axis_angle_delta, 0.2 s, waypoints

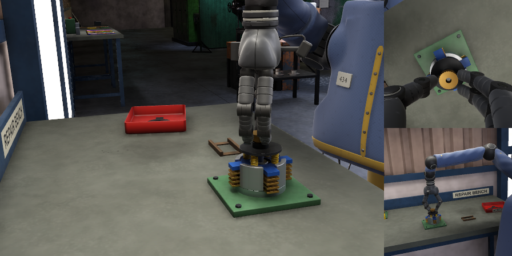R 703 271 125, 1 0 -100, 70 71 0, 35, tips 0 -30 176, 15 26 177, -15 29 178. Base. Camera 1171 903 347, -45 -85 -27, -88 47 -4

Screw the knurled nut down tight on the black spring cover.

position: -0.1 0.0 2.4; rotation: -0.03 -0.61 0.79 0.1; gripper: 8.1; thumb: 0.0 -2.5 0.1; index: 0.0 3.0 0.0; middle: 0.0 2.3 0.0
base: 0.0 0.0 0.0
